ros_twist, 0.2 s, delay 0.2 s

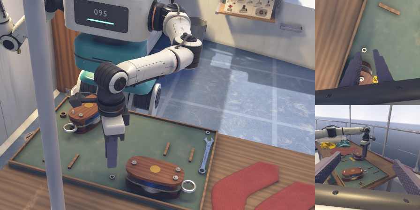R 253 -279 332, 60 80 -7, 79 -60 -7, 128. L 608 218 80, -1 0 -100, -87 -49 1, 28. Base. Camera 1278 471 770, -80 -17 -58, -26 96 8

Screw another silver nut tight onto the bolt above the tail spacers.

right_twist: {linear: {x: 0.000, y: 0.000, z: 0.000}, angular: {x: 0.00, y: 0.00, z: 0.00}}
right_gripper: {position: 0.128}
left_twist: {linear: {x: 0.000, y: 0.000, z: 0.000}, angular: {x: 0.00, y: 0.00, z: 0.00}}
left_gripper: {position: 0.028}
cmd_vel: {linear: {x: 0.000, y: 0.000}, angular: {z: 0.00}}
